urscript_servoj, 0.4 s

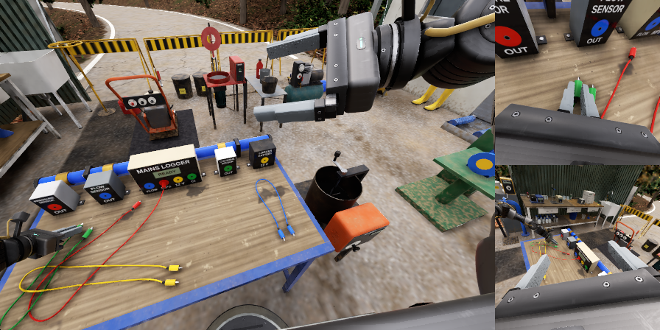R joints 102 45 -39 143 -63 1 -62, 390 -76 546, 41 87 -28, 87 -29 39, 110. L joints 0 82 -32 96 -14 1 -107, 490 561 31, 68 -22 -70, -30 -95 0, 13. Torso joints 742. Base. Head -7 45. Camera 131 -9 640, 70 -9 -71, -13 -99 0
servoj([1.7777, 0.7914, -0.6818, 2.4922, -1.0977, 0.0155, -1.0735]) # right
rq_move(0) # right
servoj([0.0013, 1.4248, -0.5616, 1.6748, -0.2524, 0.0109, -1.8610]) # left
rq_move(225) # left
set_torso([0.742])
set_base([0.000, 0.000, 0.0000])
set_head([-0.1282, 0.7875])

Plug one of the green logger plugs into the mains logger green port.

servoj([1.7783, 0.7896, -0.6827, 2.4912, -1.0985, 0.0147, -1.0736]) # right
servoj([0.1339, 1.3701, -0.5210, 1.9387, -0.4375, -0.3342, -1.6961]) # left
rq_move(254) # left
set_base([0.000, 0.000, -0.0004])
